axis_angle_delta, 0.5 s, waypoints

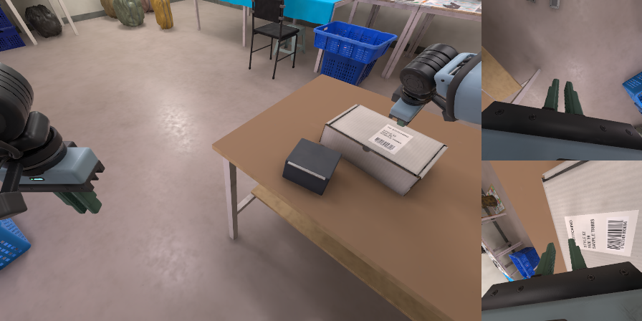R 713 -463 134, 37 -44 -82, -51 63 -58, 25. L 415 268 162, 0 0 -100, 0 100 0, 12. Base. Head 0 47. Camera 213 -1 495, 68 0 -73, 0 -100 0

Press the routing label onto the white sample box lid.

right position: -8.1 9.6 7.2; rotation: -0.79 -0.61 0.02 10.3; gripper: 10.1
left position: 0.0 0.0 0.0; rotation: -0.51 0.09 0.86 0.3; gripper: 8.8
base: 0.0 0.0 0.0
head: 0.0 0.1
